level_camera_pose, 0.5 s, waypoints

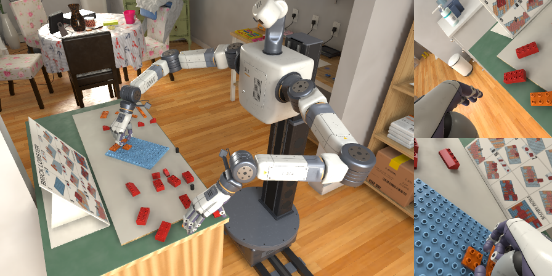R -375 848 1149, 0 100 1, -43 1 -90, 12, tips 18 28 107, 18 66 107, 6 44 74, -10 40 66, -21 39 59. L -10 760 635, 0 100 0, 95 0 31, 96, tips 15 12 123, 21 -106 124, 4 -106 125, -13 -107 122, -28 -104 102. Base. Camera 888, 0 58 81, 100 1 0
R406712537500600501457501410012t500500500i500500500m500500500r500500500l500500500 L497690409500600500595500531096t500500500i500500500m500500500r500500500l500500500 B500500500

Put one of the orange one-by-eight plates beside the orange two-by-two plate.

R406706581500600500429500430015t500497501i500502500 L498690409
